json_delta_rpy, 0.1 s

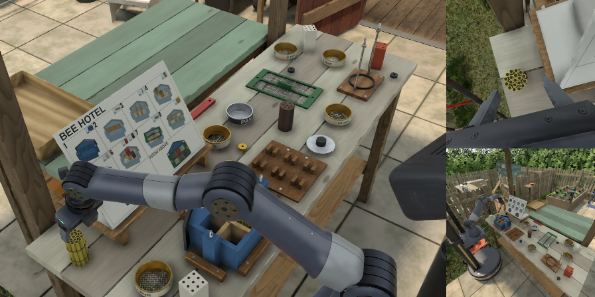R 732 224 146, 33 -1 -94, 1 -100 1, 76. Base. Camera -27 663 1139, 43 -60 -67, -82 -58 0

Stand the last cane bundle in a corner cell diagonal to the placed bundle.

{"arm": {"position": {"x": 3.0, "y": 3.2, "z": -4.0}}}
